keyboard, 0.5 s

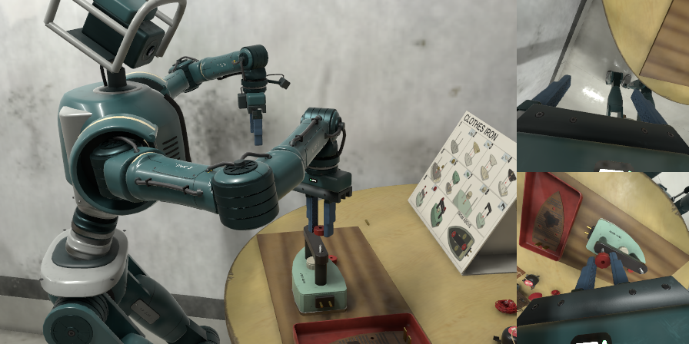R 104 505 1043, 0 100 0, -75 0 66, 26. L -22 458 1538, 0 100 1, 10 1 -99, 110. Base. Camera 1467, -1 35 94, 100 4 0

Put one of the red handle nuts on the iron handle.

R> f25 q1 x26
